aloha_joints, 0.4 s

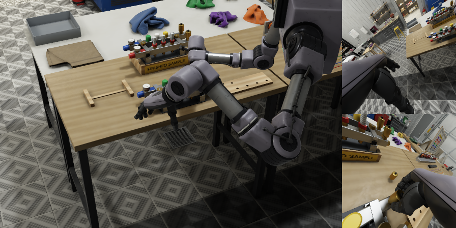R joints 6 13 86 -22 -103 107, 388 -466 115, 1 0 -100, -38 -92 -1, 27, tips 16 25 125, 22 67 126, 5 67 126, -12 43 55, -28 40 51. L joints 23 63 119 80 -86 -3, 481 400 458, 0 0 -100, -82 57 0, 96, tips 15 12 123, 26 -105 124, 5 -106 125, -16 -106 122, -40 -102 103. Torso joints 704. Base. Camera 334 1490 1335, 8 -79 -61, -99 -10 -1
[0.401, 1.093, 2.076, 1.397, -1.504, -0.059, 1.00, 0.015, 0.012, 0.123, 0.026, -0.105, 0.124, 0.005, -0.106, 0.125, -0.016, -0.106, 0.122, -0.040, -0.102, 0.103, 0.099, 0.229, 1.496, -0.382, -1.806, 1.869, 0.28, 0.016, 0.025, 0.125, 0.022, 0.067, 0.126, 0.005, 0.067, 0.126, -0.012, 0.043, 0.055, -0.028, 0.040, 0.051, 0.704, 0.000, 0.000, 0.000]

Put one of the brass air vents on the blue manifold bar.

[0.402, 1.093, 2.075, 1.398, -1.505, -0.059, 1.00, 0.015, 0.012, 0.123, 0.026, -0.105, 0.124, 0.005, -0.106, 0.125, -0.016, -0.106, 0.122, -0.040, -0.102, 0.103, -0.114, 0.296, 1.712, -0.333, -1.447, 1.374, 0.36, 0.016, 0.020, 0.125, 0.022, 0.071, 0.126, 0.005, 0.072, 0.126, -0.012, 0.043, 0.056, -0.027, 0.040, 0.051, 0.704, 0.000, 0.000, 0.000]
